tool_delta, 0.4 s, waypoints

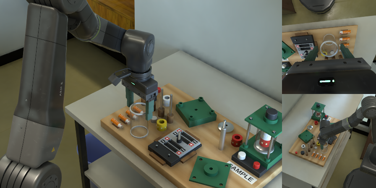R -5 821 1036, 0 100 0, -66 0 75, 76. Base. Camera 946, 0 59 80, 100 0 0

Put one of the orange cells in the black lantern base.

R500500507500500500496 B500500500
